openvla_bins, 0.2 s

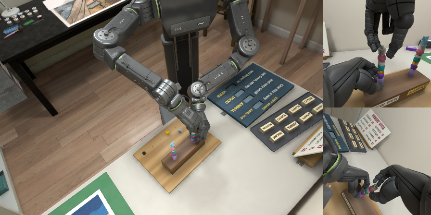R 120 77 875, 11 62 78, 87 32 -38, 22, tips 13 22 104, 20 57 105, 5 57 106, -8 34 54, -18 33 48. L 135 129 943, -37 87 32, -65 -49 58, 11, tips 13 -27 104, 20 -51 105, 5 -50 104, -9 -35 47, -18 -35 43. Base. Camera 906, -13 -62 -77

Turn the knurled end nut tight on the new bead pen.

127 128 128 117 78 67 70 128 128 128 128 128 128 128 128 128 128 128 129 128 128 128 128 128 128 128 128 128 0 128 128 128 128 128 128 128 128 128 128 128 128 128 128 128 128 128 128
